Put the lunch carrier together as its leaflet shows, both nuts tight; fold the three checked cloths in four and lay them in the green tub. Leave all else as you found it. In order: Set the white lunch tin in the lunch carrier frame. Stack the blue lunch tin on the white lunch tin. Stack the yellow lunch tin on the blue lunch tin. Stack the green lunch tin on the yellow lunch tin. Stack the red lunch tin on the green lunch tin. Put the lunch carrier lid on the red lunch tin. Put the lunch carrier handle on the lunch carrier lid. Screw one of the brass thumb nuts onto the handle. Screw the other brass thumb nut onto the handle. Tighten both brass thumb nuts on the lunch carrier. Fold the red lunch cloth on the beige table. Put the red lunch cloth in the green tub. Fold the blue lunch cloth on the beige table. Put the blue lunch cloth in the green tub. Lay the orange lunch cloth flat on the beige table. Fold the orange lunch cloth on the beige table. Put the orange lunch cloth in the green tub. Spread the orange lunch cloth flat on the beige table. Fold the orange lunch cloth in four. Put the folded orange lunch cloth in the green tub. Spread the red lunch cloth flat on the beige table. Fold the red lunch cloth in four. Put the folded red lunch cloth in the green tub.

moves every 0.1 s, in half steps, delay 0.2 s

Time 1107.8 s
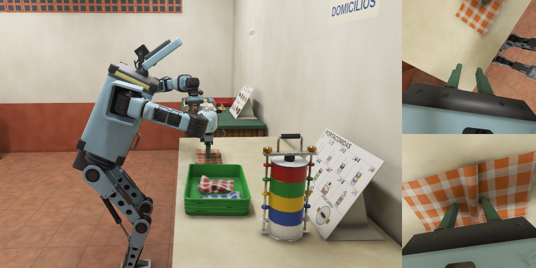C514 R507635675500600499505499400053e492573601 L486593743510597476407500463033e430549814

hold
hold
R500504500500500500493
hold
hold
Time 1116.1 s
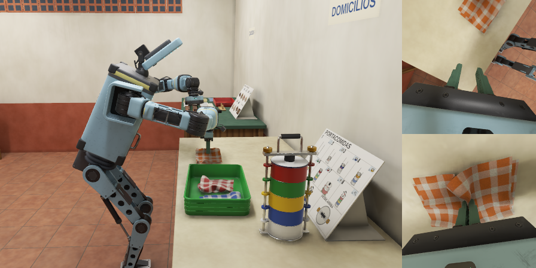C514 R507629675500600500505500400004e493571600 L486593743510597476407500463033e430549814

R502460500
R500456500
R500454500
R500452500
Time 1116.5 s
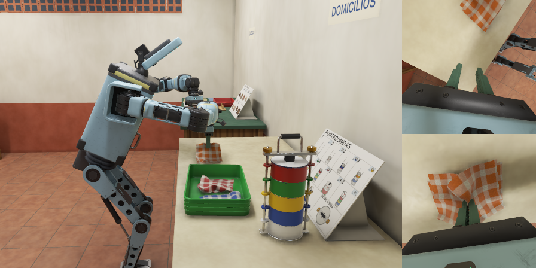C514 R507620675500600500505500400004e494566600 L486594743510597476407500463033e430549814

R500452500
R500450500
R500450500
R502456500
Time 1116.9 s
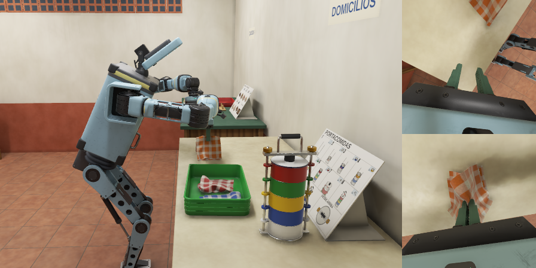C514 R507609675500600500505500400004e494561600 L486593743510597476407500463033e430549814

R502464500
R500472500e502480500
R500484500e502484500
R500494500
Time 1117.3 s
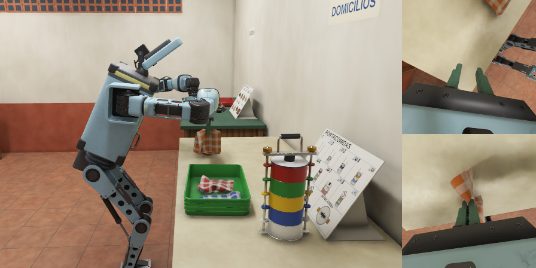C514 R507601676500600500505500400004e495556601 L486594743510597476407500463033e430549814

hold
hold
R500500500
hold
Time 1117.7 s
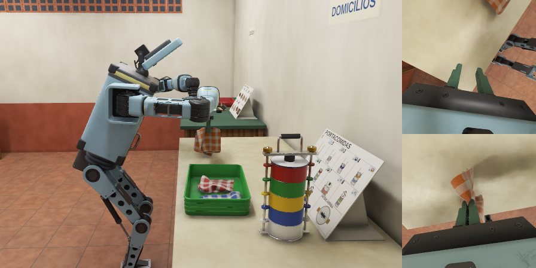C514 R507600675500600500505500400004e495555601 L486593743510597476407500463033e430549814

hold
hold
hold
hold
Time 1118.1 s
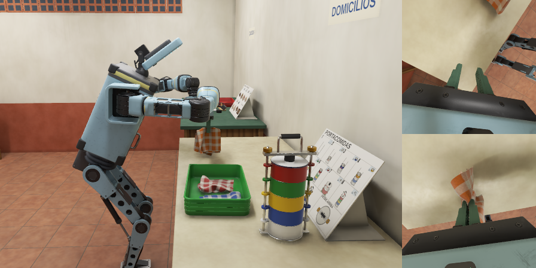C514 R507600675500600500505500400004e495555601 L486593743510597476407500463033e430549814

hold
hold
hold
hold
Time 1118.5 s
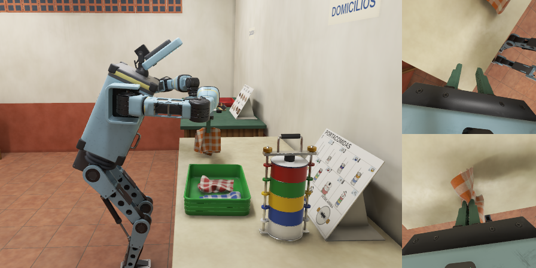C514 R507600675500600500505500400004e495555601 L486593743510597476407500463033e430549814

hold
hold
hold
hold
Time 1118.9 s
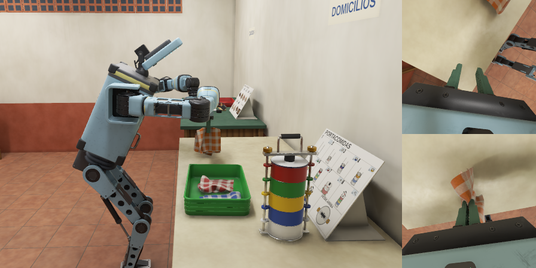C514 R507600675500600500505500400004e495555601 L486593743510597476407500463033e430549814

hold
R501496492
R502492484
R503486470
R502480458
R504474446
R504470438
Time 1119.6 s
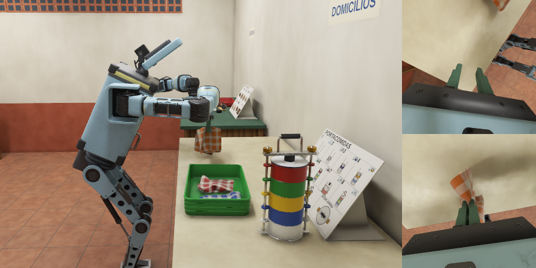C514 R507598671500600500505500400004e494554595 L486593743510597476407500463033e430549814

R507468436
R505470436
R504470438
R505468436498502502500e478478445
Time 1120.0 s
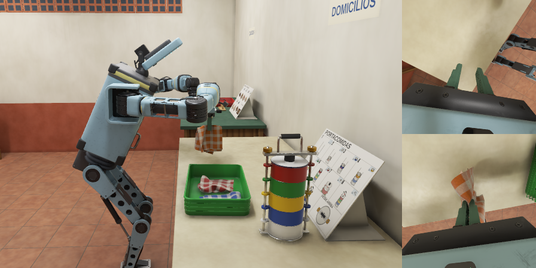C514 R508591657500600500505500400004e491552583 L486593743510597476407500463033e430549814

R507468434e474462445
R507472434e470464443
R505476432e469480447
R505482430498502500500e469492451
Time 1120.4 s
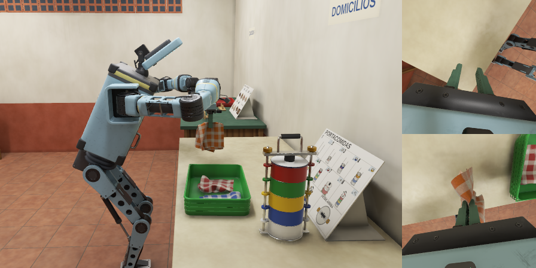C514 R509586645500600500504500400004e487547574 L486593743510597476407500463033e430549814

R506488424e465494450
R506494420496500500500
R506498420496500500500
R508500422496502500500
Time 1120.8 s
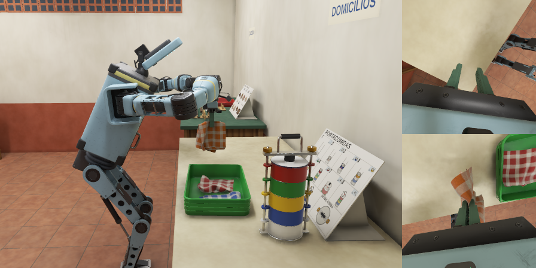C514 R510581627500600499504499400004e478544559 L486593743510597476407500463033e430549814

R506500420496502500500
R506500418496502500500
R506500418494502499500
R506500418
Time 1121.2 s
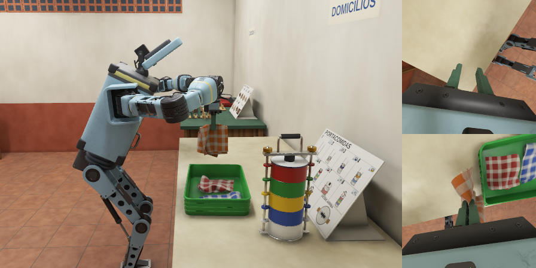C514 R512581610500600496503496400004e469546550 L486594743510597476407500463033e430549814

R506498420496500502500
R506498420496500502500
R506500420494502499500e462498474
R506500418e462496476
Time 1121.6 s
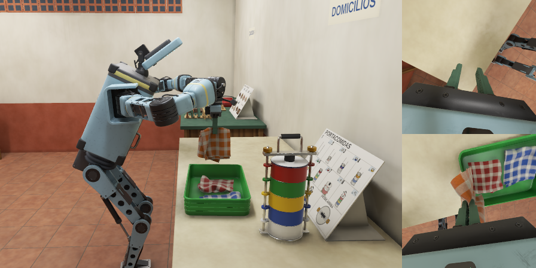C514 R513581592499600493502493400004e460547543 L486593743510597476407500463033e430549814

R506498418496502500500e464498478
R506498418496502500500
R506500418494500499500
R506500420494500499500
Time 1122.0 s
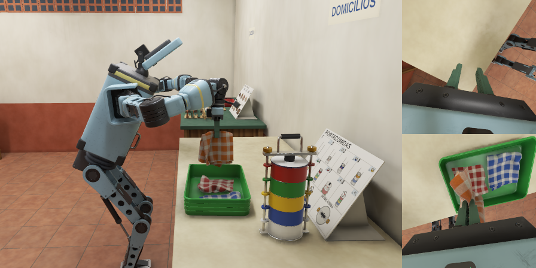C514 R514581574500600490501490400004e452546538 L486593743510597476407500463033e430549814

R506500422496502500500
R506502422496502500500
R506504426494500499500
R505508434494500499500
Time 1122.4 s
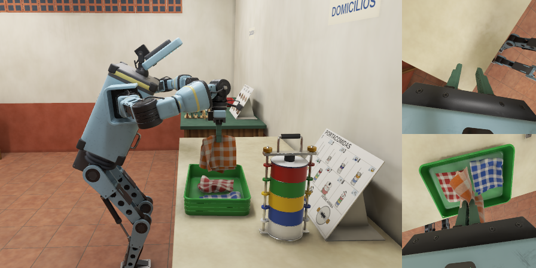C514 R516581557499599487500487401004e447547535 L486593743510597476407500463033e430549814

R504512444
R501516450494500499500
R501518452494500499500
R501520454494500499500
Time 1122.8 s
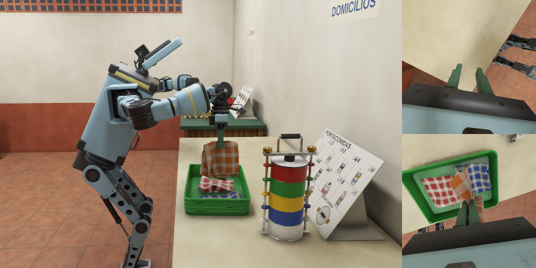C514 R516583543500599484500484401004e444548534 L486593743510597476407500463033e430549814

R501520454494500499500
R501520456494500499500
R501518456494500499500
R501518454494500499500
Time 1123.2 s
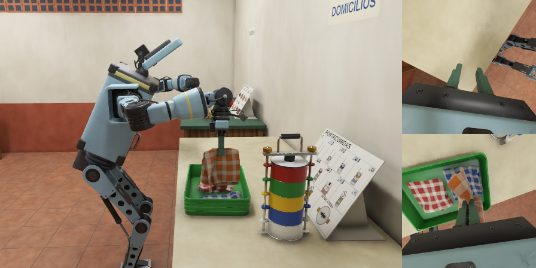C514 R517588533500598480500480402004e442549533 L486593743510597476407500463033e430549814

R500518460496500500500
R500516466496500500500
R500510478
R499506486
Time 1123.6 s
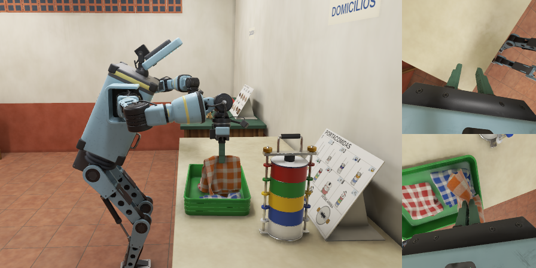C514 R517592523500597477500477403004e441550533 L486593743510597476407500463033e430549814

R501502492498500500500
hold
hold
hold
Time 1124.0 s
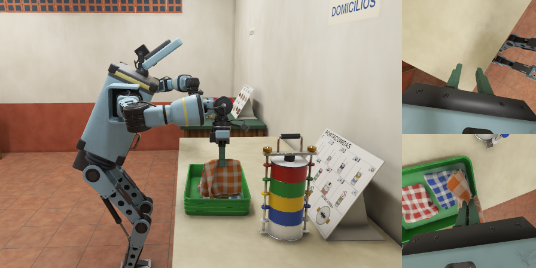C514 R517593521500597476500476403004e441550533 L486593743510597476407500463033e430549814

hold
hold
hold
hold
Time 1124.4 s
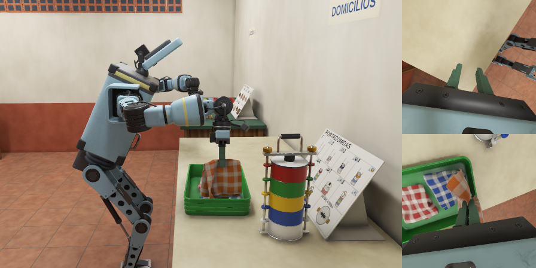C514 R517593521500597475500475403004e441550533 L486593743510597476407500463033e430549814

hold
hold
hold
hold
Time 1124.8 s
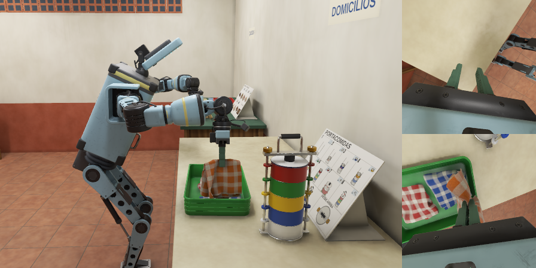C514 R517593521500597475500475403004e441550533 L486593743510597476407500463033e430549814

hold
hold
hold
hold
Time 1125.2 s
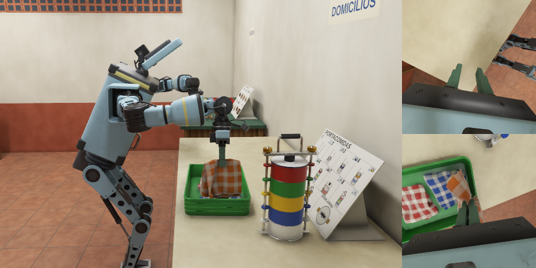C514 R517593521500597475500475403004e441550533 L486593743510597476407500463033e430549814

R500502498
R500506496498500500500
R501510494
R501512490496500502500
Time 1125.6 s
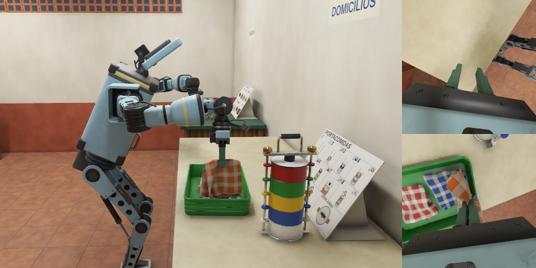C514 R517593520500597475500475403004e441550533 L486593743510597476407500463033e430549814

R501516486494500501500
R502520484492500499500
R502520484492500499500
R499518488494500499500
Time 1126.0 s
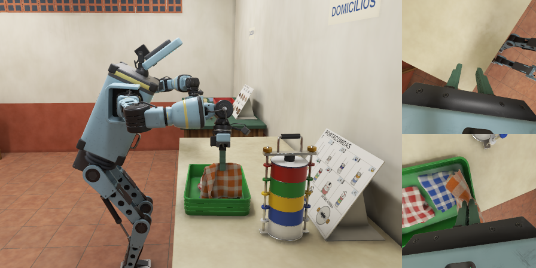C514 R517597517500596471500471404004e441551533 L486594743510597476407500463033e430549814

R500516496496500500500
R499514506496500500500
R500510518
R499508528e502492498
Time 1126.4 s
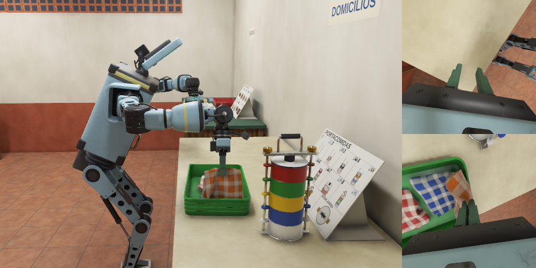C514 R517600516500595468500468405004e441551533 L486593743510597476407500463033e430549814

R501508532e504496502
R501508532e504498500
R498512534e506502503
R500508534
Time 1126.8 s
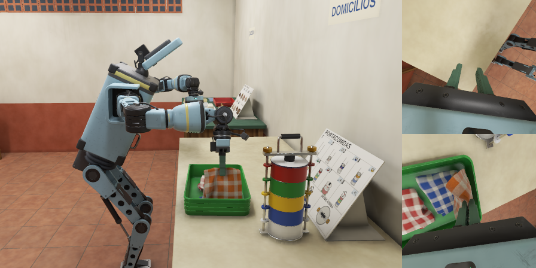C514 R517602523500594467500467406004e441551533 L486593743510597476407500463033e430549814

R500510534498500502500
R501512532
R499514530
R499514530498500500500
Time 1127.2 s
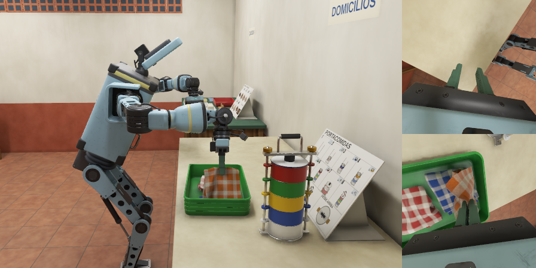C514 R517605530500594466500466406004e443552533 L486594743509597476407500463033e430549814

R499516530
R501518528498500500500
R501520528
R499520528498500500500
